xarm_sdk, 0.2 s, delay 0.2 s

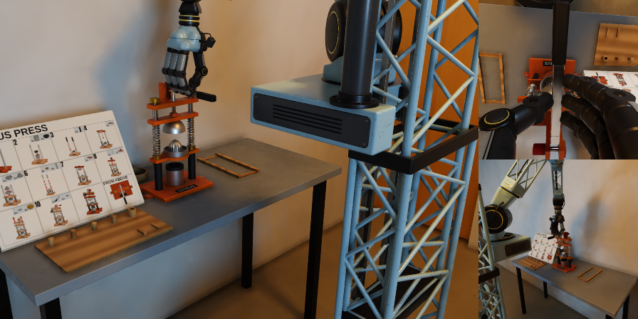R 590 69 347, 0 8 -100, 0 100 8, 8, tips 0 -18 175, 30 13 178, 0 13 178, -30 13 178. Base. Camera -519 963 629, 66 -67 -34, -71 -71 1
arm.set_servo_cartesian([589.7, 68.7, 346.9, 175.6, 0.1, -180.0])
arm.set_gripper_position(47)
arm.move_thumb(0.0, -18.3, 175.5)
arm.move_index(30.3, 13.1, 178.4)
arm.move_middle(0.0, 13.5, 177.9)
arm.move_ring(-30.3, 13.4, 178.1)
base.move(0.0, 0.0, 0.0)

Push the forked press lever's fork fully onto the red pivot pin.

arm.set_servo_cartesian([596.3, 69.9, 344.2, 176.8, -0.2, -180.0])
arm.set_gripper_position(0)
arm.move_thumb(0.0, 0.7, 167.2)
arm.move_index(30.3, 2.3, 174.0)
arm.move_middle(0.0, 5.2, 174.5)
arm.move_ring(-30.3, 2.7, 174.3)
